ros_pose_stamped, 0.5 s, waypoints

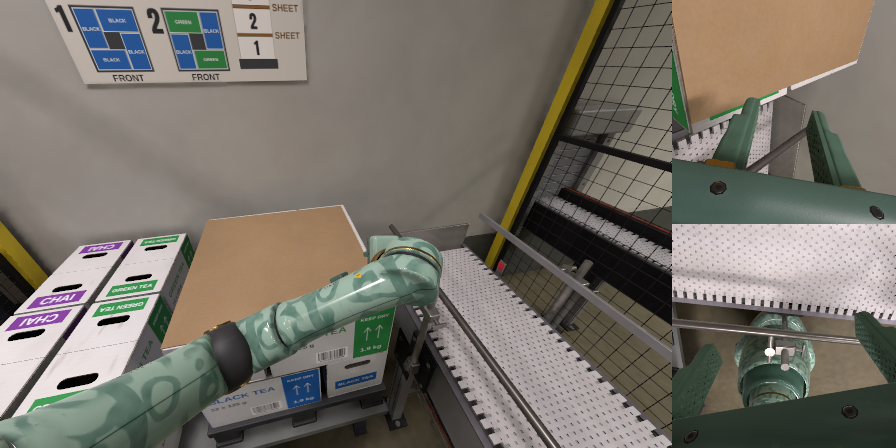R 272 -449 742, 0 1 -100, -65 -76 0, 110. L 610 77 624, 68 34 -65, 62 20 76, 40. Base. Head 17 33. Camera 202 26 997, 80 25 -55, 29 -96 0
right_pose: {position: {x: 0.2722, y: -0.4490, z: 0.7420}, orientation: {x: -0.938, y: 0.346, z: 0.003, w: 0.003}}
right_gripper: {position: 0.1100}
left_pose: {position: {x: 0.6098, y: 0.0767, z: 0.6242}, orientation: {x: 0.514, y: 0.748, z: 0.368, w: 0.204}}
left_gripper: {position: 0.0395}
base: {forward: 0.0000, left: 0.0000, turn_left: 0.000}
head: {pan: 0.298, tilt: 0.580}

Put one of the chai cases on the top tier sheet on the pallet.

right_pose: {position: {x: 0.2724, y: -0.4490, z: 0.7421}, orientation: {x: -0.938, y: 0.346, z: 0.003, w: 0.002}}
left_pose: {position: {x: 0.6338, y: 0.1706, z: 0.5927}, orientation: {x: 0.645, y: 0.677, z: 0.305, w: 0.180}}
left_gripper: {position: 0.0440}
head: {pan: 0.297, tilt: 0.577}
